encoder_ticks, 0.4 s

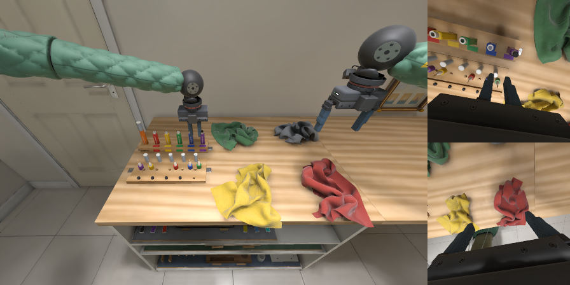R joints 104 78 -84 130 -75 103 -126, 536 -399 260, 0 0 -100, 0 -100 0, 110. L joints 113 34 -113 114 103 -73 -107, 681 56 139, 1 0 -100, -3 -100 0, 22. Torso joints 564. Base. Camera 146 -6 533, 77 -2 -64, -3 -100 0
3233,2940,1089,3529,1191,3218,609,110,3335,2431,761,3347,3223,1215,832,22,564,0,0,2048

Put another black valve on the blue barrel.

3233,2940,1089,3527,1191,3219,608,110,3341,2501,728,3488,3166,1240,908,22,563,0,0,2048
